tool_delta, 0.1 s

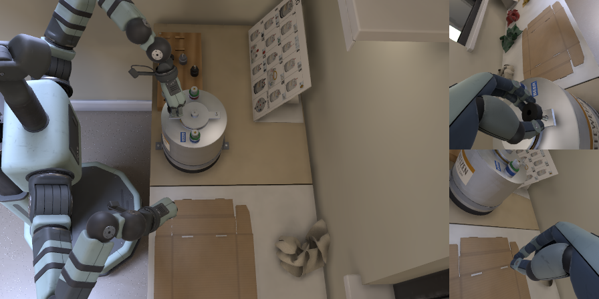R -60 1216 329, 0 100 0, 74 0 68, 0, tips 13 37 104, 14 46 105, 5 37 57, -8 35 50. L -50 1219 659, -1 100 2, -52 -2 85, 20, tips 12 -21 104, 21 -53 105, 5 -53 105, -8 -36 47. Base. Camera 2264, 8 91 40, 100 -9 0

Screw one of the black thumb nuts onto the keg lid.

R501500500500500500501t500502499i500497499m500500500r500500500 L501498506501500500485t502487497i498508498m500505498r500500500 B500500500
